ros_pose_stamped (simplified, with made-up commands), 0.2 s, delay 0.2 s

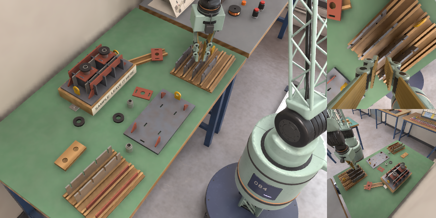R -154 -495 943, 3 0 -100, -65 76 -2, 19. Base. Camera 878 -60 2001, -52 -31 -80, -54 84 3
pose: {position: {x: -0.1539, y: -0.4946, z: 0.9426}, orientation: {x: -0.346, y: 0.938, z: -0.006, w: 0.013}}
gripper: {position: 0.0190}
base: {forward: 0.0000, left: 0.0000, turn_left: 0.000}

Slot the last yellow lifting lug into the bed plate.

pose: {position: {x: -0.2524, y: -0.4961, z: 0.9359}, orientation: {x: -0.130, y: 0.992, z: -0.001, w: 0.001}}
base: {forward: 0.0001, left: -0.0001, turn_left: 0.000}
